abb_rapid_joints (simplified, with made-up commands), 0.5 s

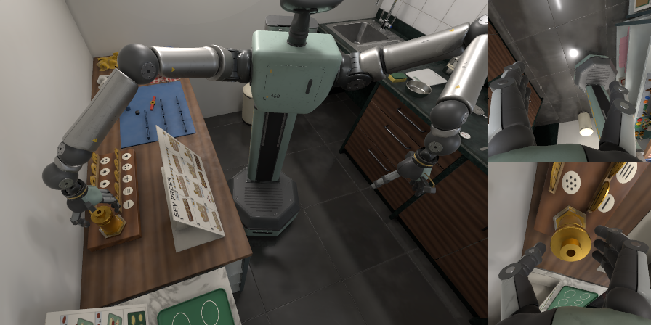R joints -55 143 -21 65 -2 52 -3, 539 -654 933, 0 0 -100, -75 66 0, 78, tips 0 -48 145, 23 46 146, 0 47 147, -23 46 146. L joints -23 131 17 122 -59 25 -127, 435 372 1015, 0 0 -100, 0 -100 0, 126, tips 0 76 145, 23 -74 147, 0 -74 147, -23 -74 147. Torso joints 717. Base. Camera 890 -183 1706, -61 2 -79, -2 100 4
T_ROB_R: MoveAbsJ [-55.1,142.8,-20.9,64.9,-2.5,52.3,-2.8], v10, fine, tool0;
T_ROB_R: g_MoveTo 77.6;
T_ROB_R: Set_thumb [0.0,-48.4,144.8];
T_ROB_R: Set_index [23.0,46.4,146.5];
T_ROB_R: Set_middle [0.0,46.9,146.6];
T_ROB_R: Set_ring [-23.0,45.9,146.3];
T_ROB_L: MoveAbsJ [-22.8,130.9,16.8,121.7,-59.3,25.1,-126.9], v10, fine, tool0;
T_ROB_L: g_MoveTo 126.1;
T_ROB_L: Set_thumb [0.0,75.7,144.9];
T_ROB_L: Set_index [23.0,-74.1,146.5];
T_ROB_L: Set_middle [0.0,-74.1,146.5];
T_ROB_L: Set_ring [-23.0,-74.1,146.5];
Set_torso [716.5];
Set_base [0.0,0.0,0.0];

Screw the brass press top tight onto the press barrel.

T_ROB_R: MoveAbsJ [-55.0,142.5,-20.5,64.8,-3.1,52.4,-1.8], v10, fine, tool0;
T_ROB_R: g_MoveTo 63.2;
T_ROB_R: Set_thumb [0.0,-40.2,144.8];
T_ROB_R: Set_index [23.0,37.2,146.4];
T_ROB_R: Set_middle [0.0,38.6,146.6];
T_ROB_R: Set_ring [-23.0,36.7,146.3];
